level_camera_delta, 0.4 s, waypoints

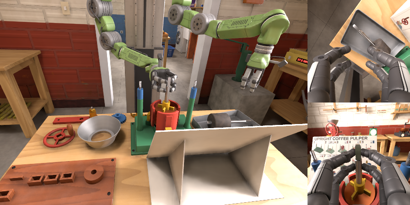R 64 240 544, 22 -1 -98, -98 1 -22, 5, tips 18 -12 146, 18 10 145, -18 12 145, -18 -13 146. L 441 270 640, 0 100 0, -67 0 -74, 33, tips 19 25 147, 18 -25 147, -18 -24 147, -18 25 146. Base. Camera 490, 3 50 86, 100 -5 0

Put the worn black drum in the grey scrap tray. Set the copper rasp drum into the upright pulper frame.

R500499501500500500505t500497500i500502500m500502500r500497500 L500500500500500500501t500500500i500500500m500500500r500499500 B500500500
